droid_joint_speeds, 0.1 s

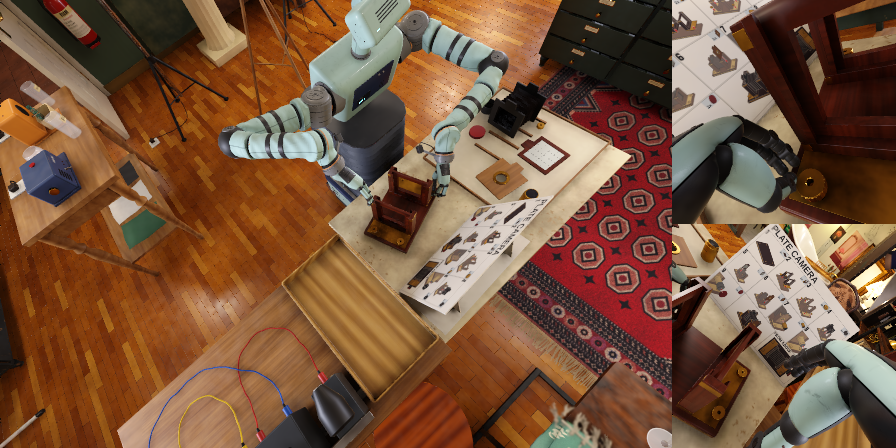R joints 111 120 -73 130 -103 75 -170, 459 -342 254, 0 0 -100, 99 17 0, 81, tips 13 -10 103, 18 89 104, 3 90 105. L joints 95 37 -79 101 67 -61 95, 543 -82 40, -12 -28 -95, -91 42 0, 5, tips 11 -36 100, 21 -52 106, 5 -55 105. Torso joints 107. Base. Camera 867 -564 1037, -43 12 -89, 63 75 -20

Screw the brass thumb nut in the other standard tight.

[0.00, 0.00, 0.00, 0.00, 0.00, 0.00, 0.00, 0.00, 0.000, 0.000, 0.000, 0.000, 0.000, 0.000, 0.000, 0.000, 0.000, 0.00, 0.00, 0.00, 0.00, 0.00, 0.00, 0.00, 0.55, 0.006, 0.041, 0.000, 0.000, 0.000, 0.000, 0.010, 0.001, -0.003, 0.000, 0.000, 0.000, 0.00]
